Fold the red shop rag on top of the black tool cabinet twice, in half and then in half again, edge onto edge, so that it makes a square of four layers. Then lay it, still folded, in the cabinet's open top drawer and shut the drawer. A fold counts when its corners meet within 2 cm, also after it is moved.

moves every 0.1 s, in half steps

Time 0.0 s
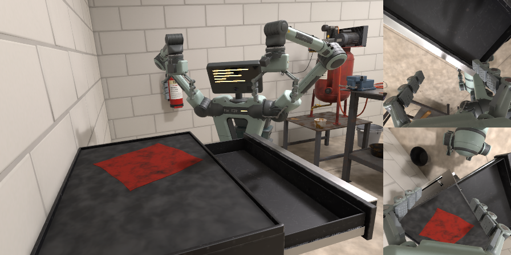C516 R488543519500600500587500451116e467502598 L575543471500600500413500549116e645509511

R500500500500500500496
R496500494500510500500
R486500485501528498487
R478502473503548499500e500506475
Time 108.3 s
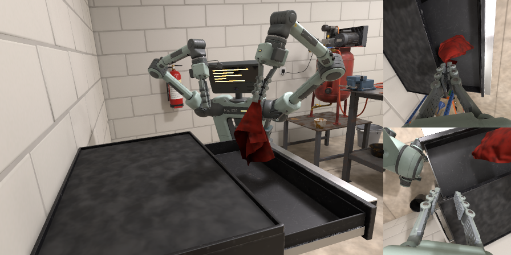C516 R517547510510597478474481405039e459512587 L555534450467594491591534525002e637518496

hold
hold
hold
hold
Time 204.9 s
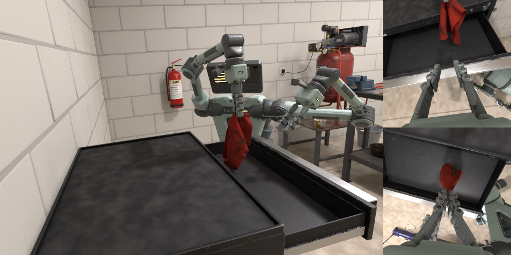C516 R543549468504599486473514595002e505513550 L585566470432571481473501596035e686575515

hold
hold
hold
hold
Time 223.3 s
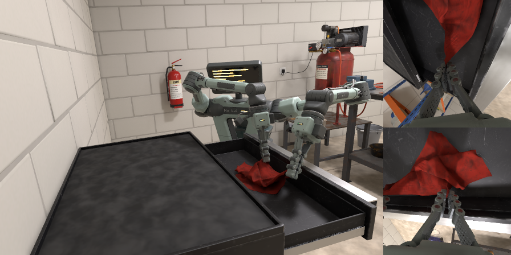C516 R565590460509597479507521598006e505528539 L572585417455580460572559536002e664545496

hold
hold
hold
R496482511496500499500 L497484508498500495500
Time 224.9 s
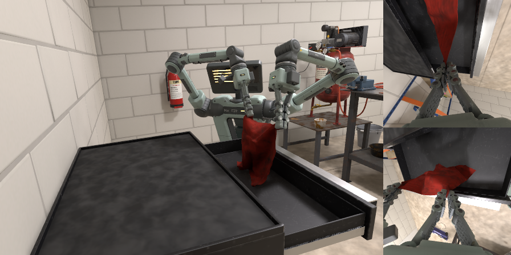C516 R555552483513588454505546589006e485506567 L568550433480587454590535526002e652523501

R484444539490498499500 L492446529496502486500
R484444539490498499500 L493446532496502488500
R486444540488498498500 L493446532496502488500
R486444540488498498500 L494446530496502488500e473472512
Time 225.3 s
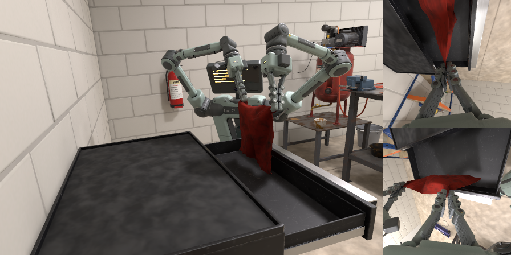C516 R551539492515583446504554584006e479502578 L566538440488587452594526523002e646515504

R485446537489498496500 L492448529498502489500
R487452531491498497500 L493454525498502489500
R489460526492500499500 L495460521497502490500
R495478515 L498478512
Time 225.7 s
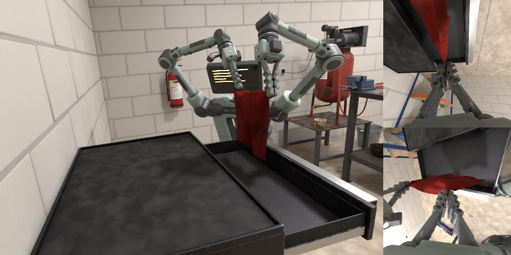C516 R549529499517579441505560580002e474501586 L565528446493586450596520522002e641510507

R499494504
L499502497
hold
hold
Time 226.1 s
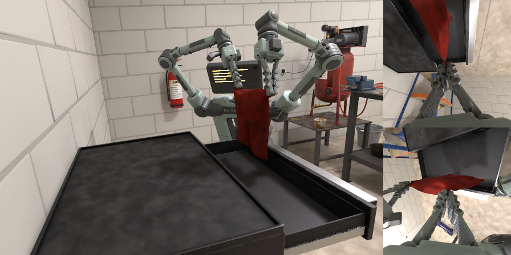C516 R549529499516579441505559580002e474501587 L565528446493586450596520522002e640509507

R500500500
hold
hold
hold
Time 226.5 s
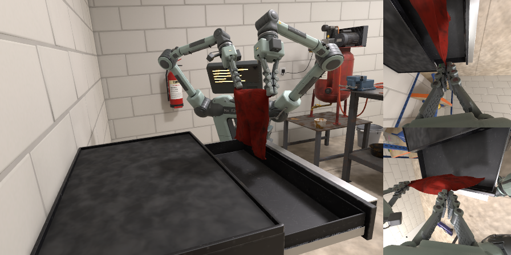C516 R549529499516579441505559580002e474501587 L565528446493586450596520522002e640509507

hold
hold
hold
hold
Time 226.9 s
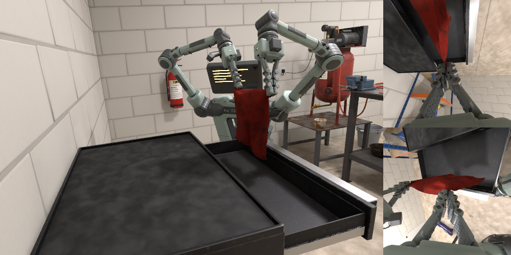C516 R549529499516579441505559580002e474501587 L565528445493586450596520522002e640509507

hold
hold
hold
hold
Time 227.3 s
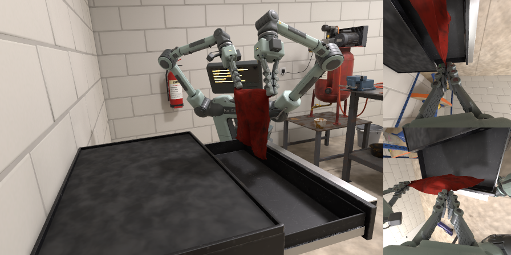C516 R549529499516579441505559580002e474501587 L565528445493586450596520522002e640509507

hold
hold
hold
hold
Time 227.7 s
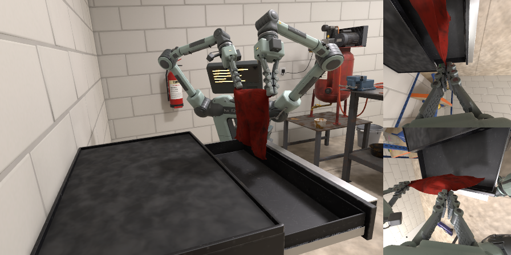C516 R549529499516579441505559580002e474501587 L565528445493586450596520522002e640509507

hold
hold
hold
R516510502 L516512502499500497500
R533520503502500501500 L533522503499500496500
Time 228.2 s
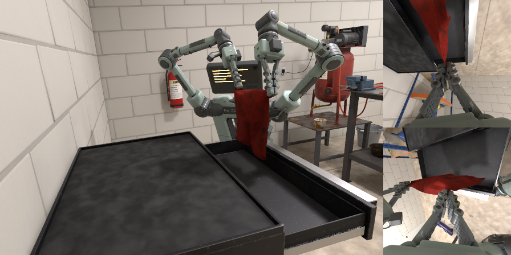C516 R550530499517579441505559580002e475501587 L566529446494586450596519522002e642510508

R544526503 L546526501502498494500
R544530503504500501500 L546530501504498495500
R539534503 L540536501502500494500
R534538501503500499500 L532540499502500494500
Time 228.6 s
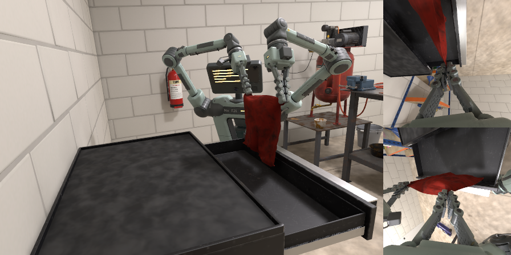C516 R559537500516580443504558582002e481499583 L575536446497587451596516522002e650514508

R509542499 L510542497501500498500
R485546495502498501500 L487546493499500502500
R469544491 L471546492499500504500
R463540489499502502500 L463540489499502508500
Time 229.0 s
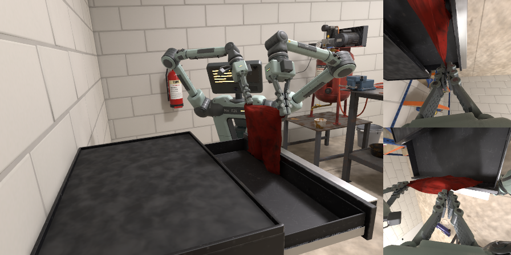C516 R558546499516581444504557582002e478501582 L574546445497587450596516523002e652517506

R459536490498502506500 L460536488499502510500
R457534489500502506500 L459534490496504511500
R455530489498502506500 L457532489496504511500
R455530489497502508500 L456530487496504511500
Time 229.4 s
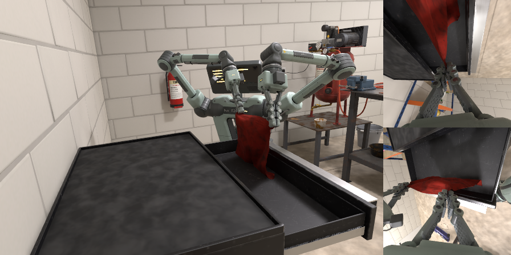C516 R548554496512581442503558581002e473503583 L565554442489585449595524520002e650519503

R455528489497502508500 L454528486496504511500e490512481
R453526488498502506500 L453526488497502514500e490514481
R453526488498502506500 L453526488497504514500
R453524488498504506500 L453524488496504511500
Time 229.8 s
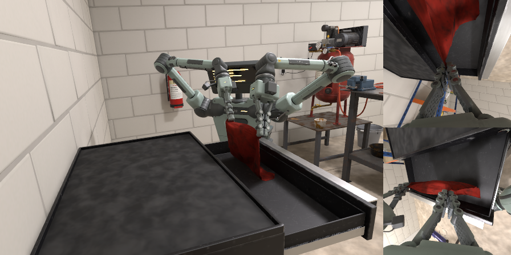C516 R538560493508580440501560580002e468506584 L555560439480582447593534517002e647521499

R455522489498504506500 L456520487496502511500
R461518491496502505500e488504511 L462518489496502511500
R479510495 L479512495
L494504498499502502500
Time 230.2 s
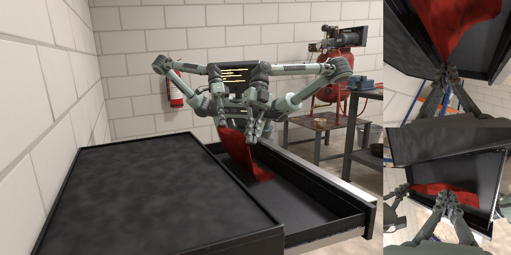C516 R530564491504579439501561579002e465507586 L547564437474580445590540515002e644522497

hold
hold
hold
R497504501 L484502498499500504500
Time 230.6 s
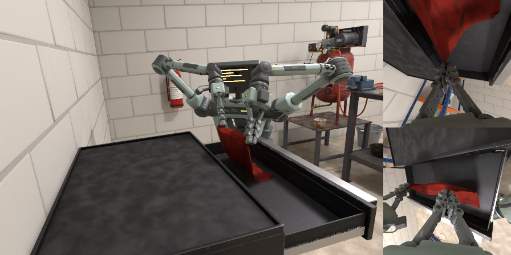C516 R530564491504579439501561579002e465507586 L547564437473580446590540515002e644522497

R493510502 L470508496497502508500
R488522504 L471524498496502505500
R491534507 L482536504
R502542511504498501500 L500542511497498497500
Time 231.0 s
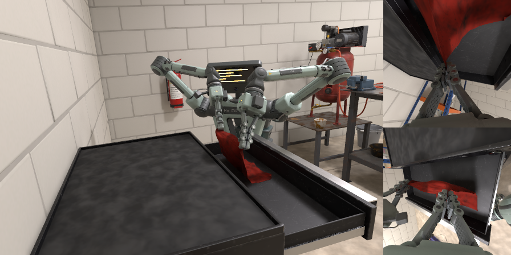C516 R528569492504579439501561579002e464509586 L541569437470577444589544513002e641522495

R514544515506496500500 L519544517496496492500
R528542518508494501500 L535540521500494489500
R538536520510494501500 L543536523501492485500e514504503
R546536520513494500500 L545534522501492485500
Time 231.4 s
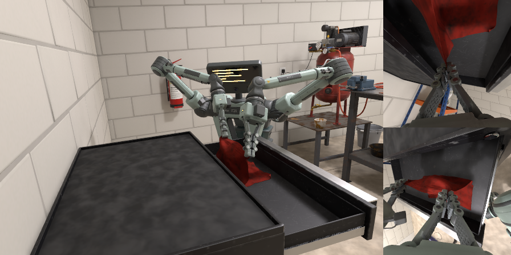C516 R534578496505582444497557582002e465509582 L548578441479579442592537517002e643523496

R544538520515494501500 L542536519503492486500
R539540516515494501500 L536540517503492486500
R535542514515494499500 L531542515503492486500
R528542512513494498500 L523540512503492486500
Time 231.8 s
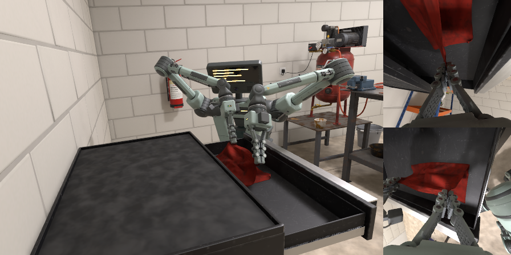C516 R543587500507588454493547588002e471510574 L556586445491581442594527523002e644523496

R521540507513496498500e512510472 L518540510503492484500
R515536505513496498500e509512474 L508538507505494487500
R511532504513496498500e503516473 L505532504504494489500
R506520502 L502518501503496492500
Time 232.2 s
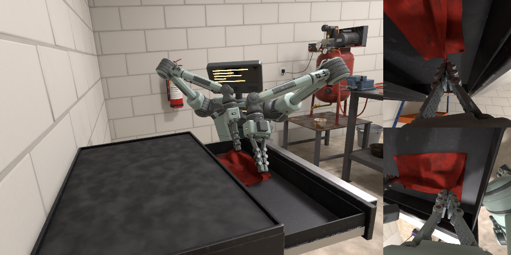C516 R547595501510592463491538592002e473513567 L558595447502583444595517528002e639522495

hold
hold
hold
R506508500515494501500 L504510506503498492500e496512488
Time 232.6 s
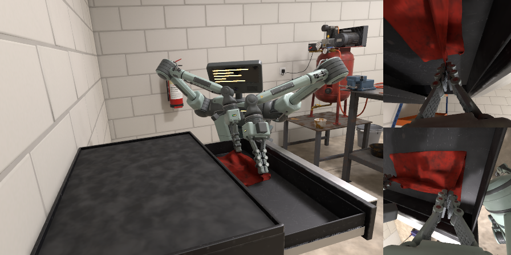C516 R547596501510593464491537592002e473513567 L558595447503583445595515529002e638522494

R513516500529490502500 L511520510505498487500e488522479
R515520499531488502500 L514526509507498486500e484514484
R515520501528488504500 L513522511507498486500
R511518504523490502500 L511516510505498487500
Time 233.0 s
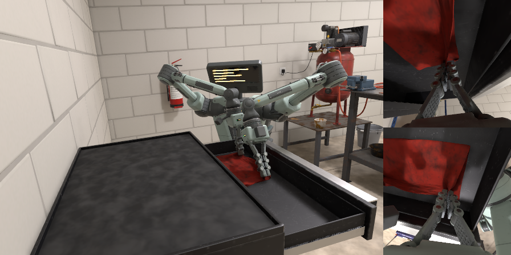C516 R550600501510598486482516597002e476520557 L561600450513585449595504531002e634524491

R508516503515492499500 L511512506503496491500
R502510501509496499500
L502502501501500498500
hold
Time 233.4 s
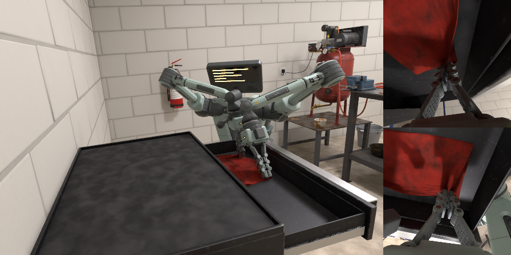C516 R551602501511599494479508597002e476523553 L562601450517585450595500532002e633524491

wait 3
R500504500500500500511 L500502500500500500511
R500504500500500500517 L500504500500500500517
R501504504 L504502501
R499502510500500500523 L509502503500500500523
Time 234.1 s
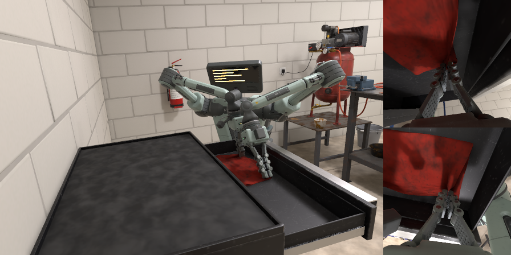C516 R551602502511599494478508597005e476523554 L563602451517585450595500532008e633524491

R498502512 L511500504
R497500508500500500522 L508500503500500500517
R498502506 L506502502
R497502508 L506502502
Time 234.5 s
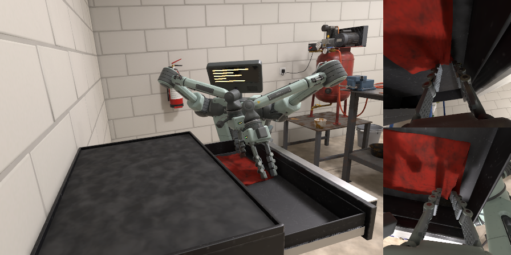C516 R550602504511599494478508597029e475522555 L565601452517585449595500532030e635524491

R498500506 L506502502
R499500504 L506502502
hold
R499500502 L503502499
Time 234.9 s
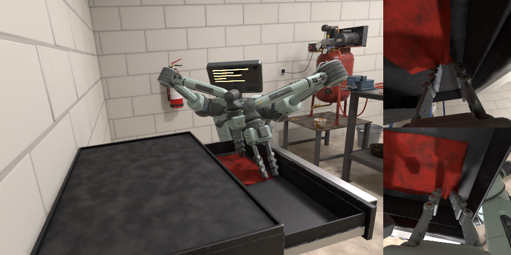C516 R550602505511599494478508597030e475522555 L566601452517585449595500532030e636524492

hold
hold
R500490500 L500490500
R500480500498500499495 L501478498503500499500
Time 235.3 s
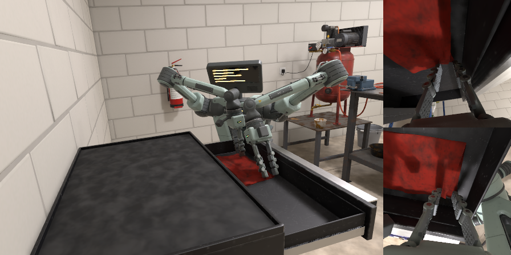C516 R550600505511599494478508597030e475522556 L566600452517585450595500532030e636524492

R502474501491502497500 L500470494504500501500
R504474501482502496489 L501466490506502506500
R503472503477500494500 L502464488507504509500
R503472503473500493486 L501466485509504512500
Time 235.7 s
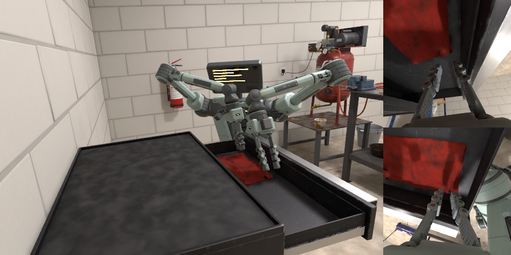C516 R550594505515597479480523595017e472518562 L566592450512588454595503530030e640524494

R503472503475502493500 L499468485509504510500
R503476503477502492500 L501472485507502509500
R501486503487500495500 L501484492
hold
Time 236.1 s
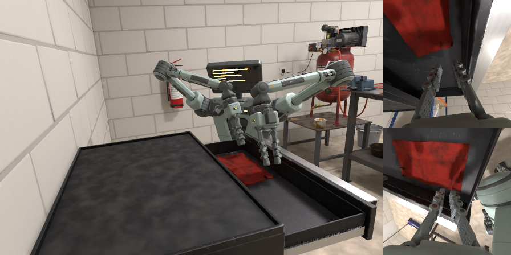C516 R551590506518592466482537591014e468514569 L566587447506590458595507529030e644525495

L500500500
hold
R500502500502500501486 L499502502500500500470
R499508502509498505500 L497510509503500499500e498508495
